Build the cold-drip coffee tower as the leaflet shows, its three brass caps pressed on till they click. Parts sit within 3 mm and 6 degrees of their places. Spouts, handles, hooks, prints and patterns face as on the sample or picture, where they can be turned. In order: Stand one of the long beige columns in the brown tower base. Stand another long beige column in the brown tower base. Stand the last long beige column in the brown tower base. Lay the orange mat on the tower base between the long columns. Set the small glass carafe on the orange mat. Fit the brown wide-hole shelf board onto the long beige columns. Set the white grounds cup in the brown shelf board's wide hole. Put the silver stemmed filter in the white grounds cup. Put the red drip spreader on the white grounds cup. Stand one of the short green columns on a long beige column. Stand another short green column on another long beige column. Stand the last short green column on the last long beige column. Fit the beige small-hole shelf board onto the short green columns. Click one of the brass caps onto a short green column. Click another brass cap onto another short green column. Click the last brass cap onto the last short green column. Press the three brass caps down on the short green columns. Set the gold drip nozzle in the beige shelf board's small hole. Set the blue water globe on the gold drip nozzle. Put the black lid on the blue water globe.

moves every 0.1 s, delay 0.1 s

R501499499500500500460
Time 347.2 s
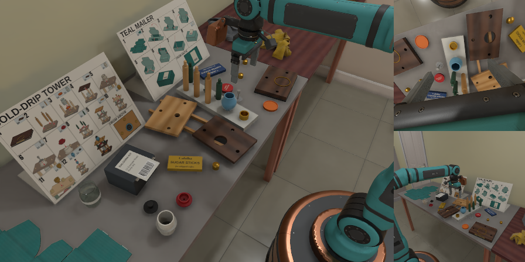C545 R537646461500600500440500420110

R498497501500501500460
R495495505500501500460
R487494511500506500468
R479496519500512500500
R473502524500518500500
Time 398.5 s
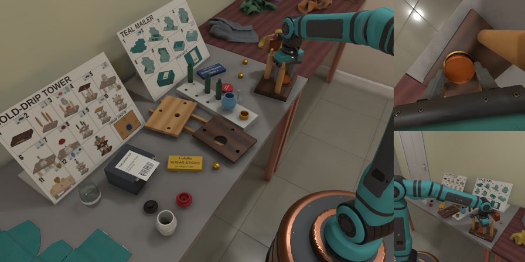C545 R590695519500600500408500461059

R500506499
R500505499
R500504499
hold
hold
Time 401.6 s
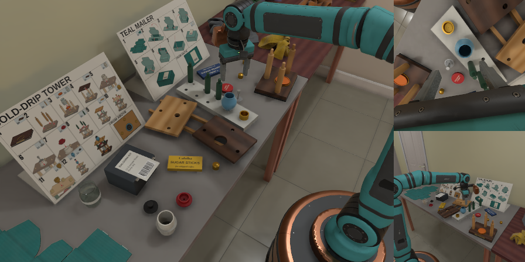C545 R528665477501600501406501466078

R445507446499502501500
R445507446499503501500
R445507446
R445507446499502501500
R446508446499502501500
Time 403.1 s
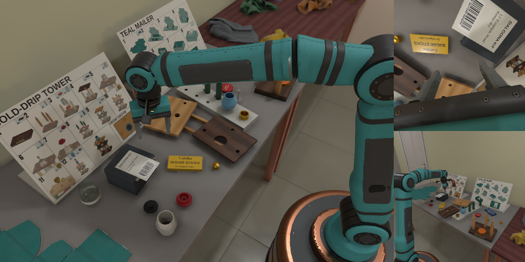C545 R460674414501600500403500475078

R445503448500502501500
R445503448
R445503448499502500500
R445503448
R447504451
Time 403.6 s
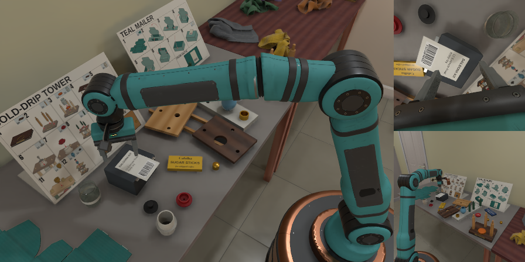C545 R440675395500600500403500477078

R451506455
R460508464
R472510475
R484508485
hold
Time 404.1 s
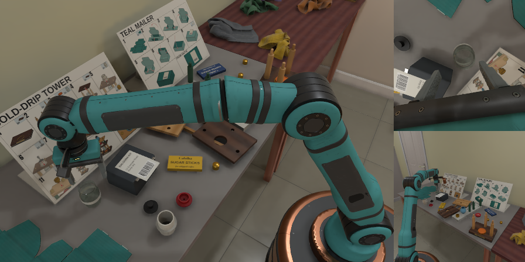C545 R420679378501600500403501477078

R498501497500500501500
hold
R501499500
hold
hold
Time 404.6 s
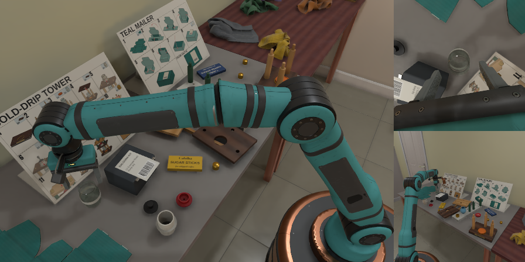C545 R418680377500600500403500477078

hold
R502498501
R503498502
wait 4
R501503500
R501509500
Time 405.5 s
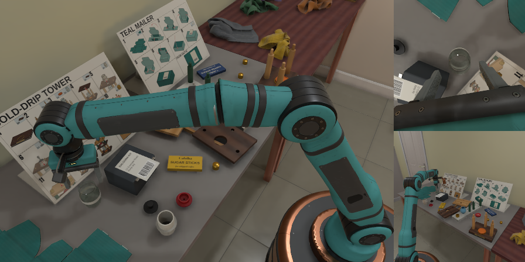C545 R419680377500600500403500477078

R501518500
R501525500
R501529500
R501529500
R501527500
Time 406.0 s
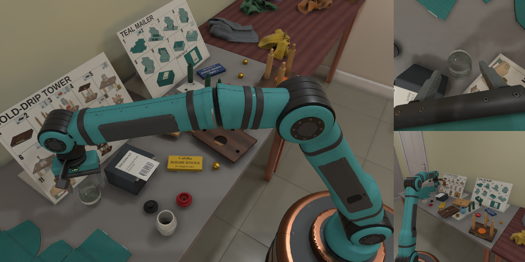C545 R419689377500600500403500477078

R501522500
R502516500
R502510500
R501505501
hold
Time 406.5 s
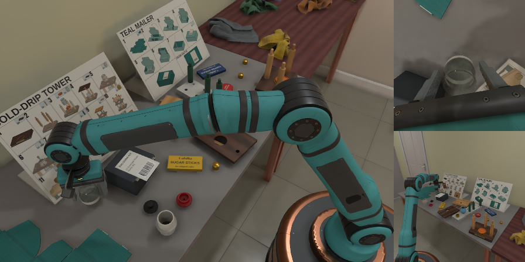C545 R419697377500600500403500477078

hold
R501498500500500500495
hold
hold
R501498500500500500495
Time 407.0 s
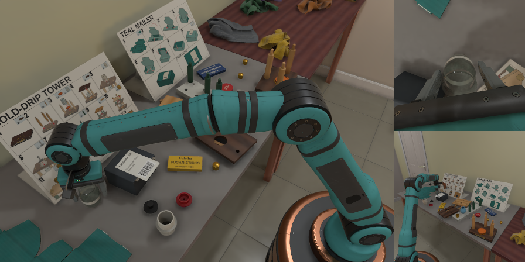C545 R419698377500600500403500477073

hold
R502499500500500500495
hold
R501498500500500500495
R501498500
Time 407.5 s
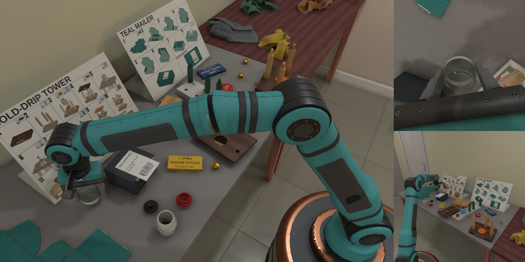C545 R419698377500600500403500477058

R501498500500500500495
hold
R501498500500500501495
hold
R501495500
R501491500500500500504
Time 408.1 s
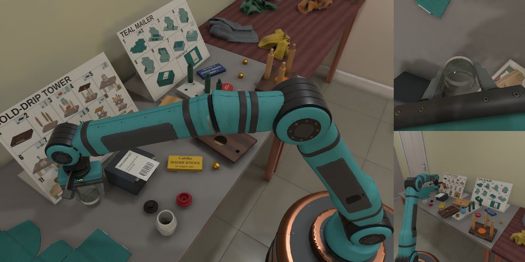C545 R419698377500600500403500477057

R501486500
R502484500
R501487500
hold
hold
